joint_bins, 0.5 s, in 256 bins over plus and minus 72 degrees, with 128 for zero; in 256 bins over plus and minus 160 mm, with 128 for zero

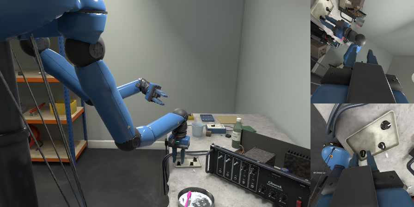R joints -5 18 79 0 -97 -24, 546 -172 782, 0 0 -100, 50 -87 0, 28. L joints 0 36 62 82 -101 24, 606 3 1038, -17 -97 -17, 27 -21 94, 34. Torso joints 673. Base. Camera -277 -909 1393, 65 71 -28, 74 -67 0

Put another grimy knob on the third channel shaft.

128 128 126 128 129 128 0 128 128 128 128 128 128 93 128 128 128 128
